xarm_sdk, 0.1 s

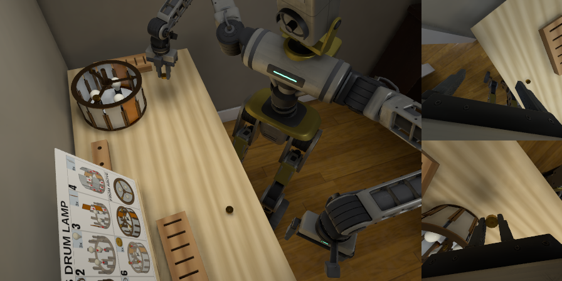R 128 -471 154, 0 0 -100, -32 95 0, 26. L 460 280 242, 0 0 -100, 13 -99 1, 110. Base. Camera 785 169 969, -50 -30 -81, -56 83 4
right.set_servo_cartesian([127.6, -471.3, 154.1, -179.8, 0.1, -161.5])
right.set_gripper_position(200)
left.set_servo_cartesian([460.1, 280.2, 242.4, 179.7, -0.1, 7.7])
left.set_gripper_position(850)
base.move(0.0, 0.0, 0.0)

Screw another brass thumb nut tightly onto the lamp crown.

right.set_servo_cartesian([144.1, -492.9, 184.3, -180.3, 0.0, -148.0])
right.set_gripper_position(3)
left.set_servo_cartesian([460.0, 279.9, 242.4, 179.7, -0.1, 7.7])
